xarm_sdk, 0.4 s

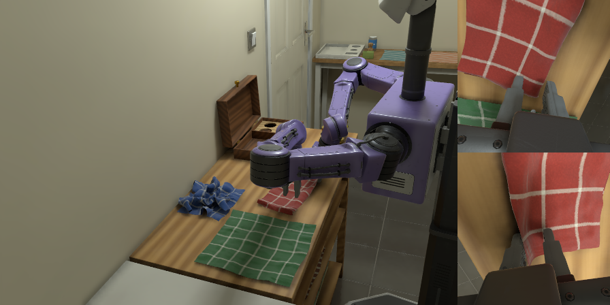R 353 -51 823, 30 4 -95, 95 12 30, 26. L 359 141 861, 0 0 -100, -99 -15 0, 28. Base. Camera -167 1277 1642, 50 -74 -45, -85 -53 -7
right.set_servo_cartesian([352.8, -51.3, 822.9, 162.5, 0.0, 97.5])
right.set_gripper_position(237)
left.set_servo_cartesian([359.1, 140.6, 861.3, 179.8, -0.2, -81.6])
left.set_gripper_position(253)
base.move(0.0, 0.0, 0.0)

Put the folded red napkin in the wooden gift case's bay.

right.set_servo_cartesian([351.3, -51.7, 861.1, 162.7, 0.2, 98.5])
left.set_servo_cartesian([351.5, 122.9, 874.7, 180.0, -0.3, -68.1])
